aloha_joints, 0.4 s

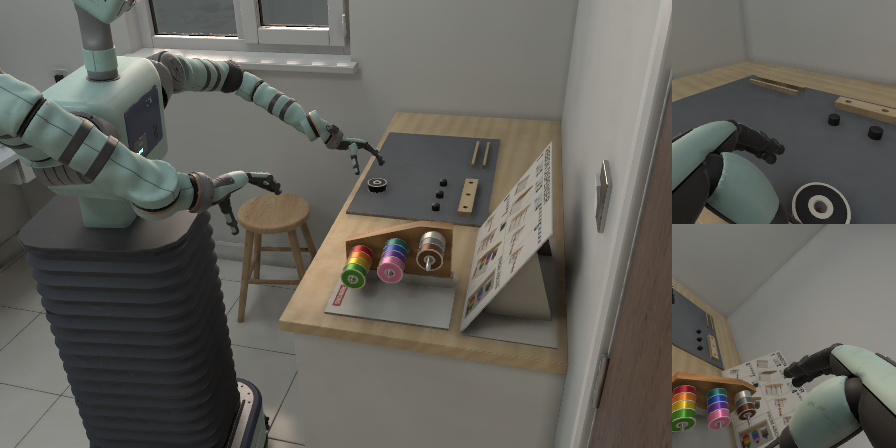R joints 8 137 -29 127 -113 -39 -121, 397 -303 339, 35 36 -87, 61 61 50, 81, tips 13 -10 103, 18 89 104, 3 90 105. L joints 25 73 -46 89 22 -27 136, 545 437 71, 51 -47 -72, -68 -74 0, 81, tips 13 10 103, 18 -88 105, 4 -88 105. Torso joints 292. Base. Camera 673 -1252 875, -12 85 -51, 99 11 -5
[0.441, 1.274, -0.809, 1.559, 0.388, -0.474, 2.365, 1.00, 0.013, 0.010, 0.103, 0.018, -0.088, 0.105, 0.004, -0.088, 0.105, 0.142, 2.392, -0.509, 2.210, -1.971, -0.677, -2.118, 1.00, 0.013, -0.010, 0.103, 0.018, 0.089, 0.104, 0.003, 0.090, 0.105, 0.292, 0.000, 0.000, 0.000]

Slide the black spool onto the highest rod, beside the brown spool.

[0.459, 1.196, -0.814, 1.490, 0.361, -0.471, 2.343, 0.89, 0.013, 0.002, 0.104, 0.018, -0.082, 0.105, 0.004, -0.083, 0.105, 0.141, 2.392, -0.508, 2.210, -1.971, -0.676, -2.117, 1.00, 0.013, -0.010, 0.103, 0.018, 0.089, 0.104, 0.003, 0.090, 0.105, 0.292, 0.000, 0.000, 0.000]
